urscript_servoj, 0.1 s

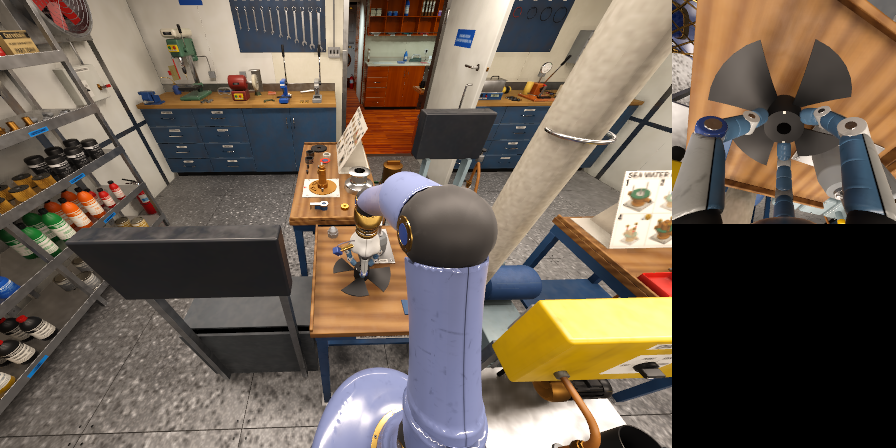R joints -12 20 -6 106 3 53 10, 489 54 99, 0 0 -100, 100 -8 0, 41, tips 0 -29 146, 24 15 146, -25 14 145. Torso joints 530. Base. Camera 24 149 682, 75 -2 -66, -3 -100 0
servoj([-0.2081, 0.3525, -0.1006, 1.8558, 0.0438, 0.9335, 0.1693])
rq_move(181)
set_thumb([0.000, -0.029, 0.146])
set_index([0.024, 0.015, 0.146])
set_middle([-0.025, 0.014, 0.145])
set_torso([0.530])
set_base([0.000, 0.000, 0.0000])

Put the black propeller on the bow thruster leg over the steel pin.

servoj([-0.1714, 0.3077, -0.0677, 1.7515, 0.0239, 1.0868, -0.0228])
rq_move(208)
set_thumb([0.000, -0.009, 0.137])
set_index([0.000, 0.000, 0.132])
set_middle([-0.001, 0.001, 0.133])
